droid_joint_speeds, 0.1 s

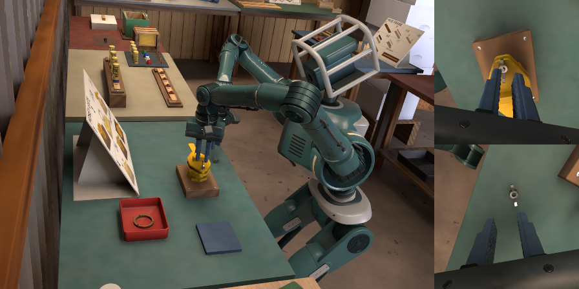R joints 127 39 -117 123 -66 74 -59, 352 -136 64, 0 0 -100, 73 69 0, 28. L joints 138 17 -128 95 -44 72 125, 438 73 127, -1 0 -100, 94 -34 -1, 16. Torso joints 266. Base. Camera 688 1219 787, -22 -86 -46, -98 18 12

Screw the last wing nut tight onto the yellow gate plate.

[0.00, 0.00, 0.00, 0.00, 0.00, 0.00, 0.00, 0.75, 0.01, 0.02, 0.00, 0.02, 0.00, 0.00, 0.01, 0.76, 0.000, 0.000, 0.000, 0.00]
